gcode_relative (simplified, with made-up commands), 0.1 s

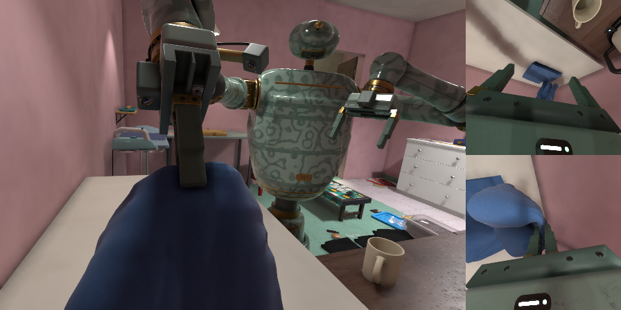R 755 -359 1160, 62 15 -77, 75 19 64, 7. L 383 21 1152, 27 -42 -86, 85 53 1, 110. Base. Camera 956 -344 1227, -97 10 -22, 8 99 7

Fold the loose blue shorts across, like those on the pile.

T1 G91 G1 X0.0 Y0.0 Z0.0 A0.0 B0.0 C0.0 S5.9
